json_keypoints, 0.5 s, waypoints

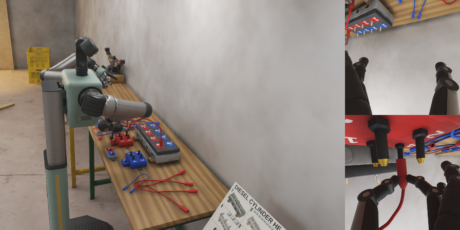R 381 215 113, 80 48 -36, -52 86 0, 10, tips 0 -14 143, 23 78 145, 0 13 146, -23 78 145. L 360 523 374, 73 -43 -54, 51 86 0, 126, tips 0 76 145, 23 -100 131, 0 -74 147, -23 -103 129. Base. Camera -190 -1624 1026, 42 82 -38, 90 -42 9
{"right": {"points": [285.6, 157.2, 157.2, 388.8, 202.5, 113.4, 373.5, 227.8, 113.5], "thumb": [0.0, -14.3, 143.0], "index": [23.0, 77.5, 144.8], "middle": [0.0, 13.1, 145.9], "ring": [-23.0, 77.7, 145.0]}, "left": {"points": [273.3, 574.3, 439.1, 397.3, 586.3, 374.1, 323.5, 460.2, 374.3], "thumb": [0.0, 75.6, 145.0], "index": [23.0, -100.0, 131.5], "middle": [0.0, -74.1, 146.5], "ring": [-23.0, -102.9, 128.9]}, "base": [0.0, 0.0, 0.000]}

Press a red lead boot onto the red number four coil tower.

{"right": {"points": [284.9, 157.4, 129.9, 385.6, 206.8, 86.1, 375.2, 223.9, 86.2], "thumb": [0.0, 22.9, 118.4], "index": [23.0, 77.6, 144.7], "middle": [0.0, -40.5, 94.4], "ring": [-23.0, 78.1, 145.0]}, "left": {"points": [273.1, 574.1, 439.2, 397.1, 586.1, 374.3, 323.3, 460.0, 374.5], "thumb": [0.0, 75.8, 144.9], "index": [23.0, -102.4, 129.0], "ring": [-23.0, -103.0, 129.2]}}
